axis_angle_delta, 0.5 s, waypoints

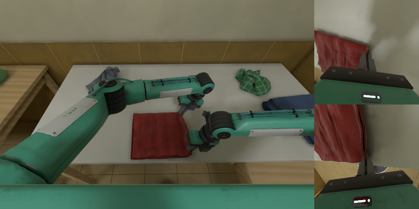R 355 -149 843, -2 31 -95, 7 -95 -31, 4. L 551 -132 843, -2 30 -95, 7 -95 -30, 5. Base. Head 0 52. Camera 132 -3 1437, 62 0 -79, 0 -100 0

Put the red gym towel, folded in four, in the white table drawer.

right position: -0.2 1.4 3.9; rotation: -1.00 -0.08 0.00 7.2; gripper: 0.4
left position: -0.2 1.3 4.0; rotation: -1.00 -0.05 -0.01 6.8; gripper: 0.5
base: 0.0 0.0 0.0
